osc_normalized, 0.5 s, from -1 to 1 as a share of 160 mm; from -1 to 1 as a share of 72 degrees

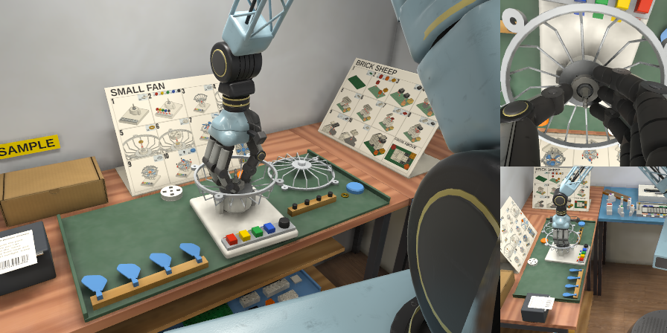R 726 3 113, 1 0 -100, -24 97 0, 34, tips 0 -27 175, 30 21 176, 0 30 178, -30 21 176. Camera -49 235 566, 84 -29 -46, -32 -95 1

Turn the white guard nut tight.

[0.003, 0.007, 0.001, 0.010, 0.000, -0.768, 0.75, 0.000, 0.007, 0.000, 0.000, -0.006, 0.000, 0.000, -0.007, -0.005, 0.000, -0.006, 0.001]
